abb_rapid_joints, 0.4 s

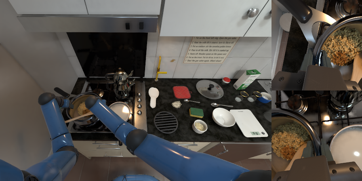R joints -49 43 48 -21 -69 48, 580 246 188, 50 7 -86, 9 -100 -3, 24. L joints 32 20 89 12 -90 -28, 564 467 188, 38 -1 -92, 3 -100 2, 24. Torso joints 839. Base. Head 0 50. Camera 107 1 911, 64 0 -77, 0 -100 0
T_ROB_R: MoveAbsJ [-49.0,42.7,48.3,-21.1,-68.6,48.2], vmax, fine, tool0;
T_ROB_R: g_MoveTo 23.7;
T_ROB_L: MoveAbsJ [32.4,20.3,88.6,12.3,-90.0,-28.4], vmax, fine, tool0;
T_ROB_L: g_MoveTo 23.6;
Set_torso [839.4];
Set_base [0.0,0.0,0.0];
Set_head [0.1,50.0];

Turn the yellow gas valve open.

T_ROB_R: MoveAbsJ [-49.3,44.0,46.0,-22.3,-69.7,50.1], vmax, fine, tool0;
T_ROB_R: g_MoveTo 48.8;
T_ROB_L: MoveAbsJ [31.4,19.8,89.4,10.1,-89.7,-26.4], vmax, fine, tool0;
T_ROB_L: g_MoveTo 47.1;
Set_head [0.2,49.9];
